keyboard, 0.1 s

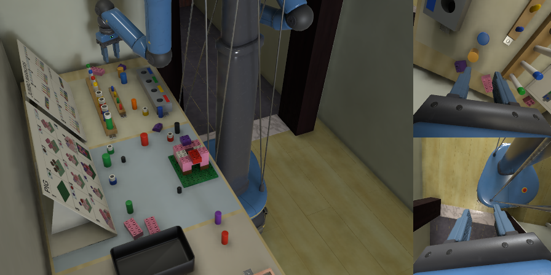R 173 968 1646, 13 98 -14, -72 0 -69, 46. L -415 948 1594, -3 100 2, -73 -1 -69, 45. Base. Camera 1056, 0 67 75, 100 0 0

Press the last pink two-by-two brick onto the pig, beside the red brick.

L> a22 f6 w3 k1 e3
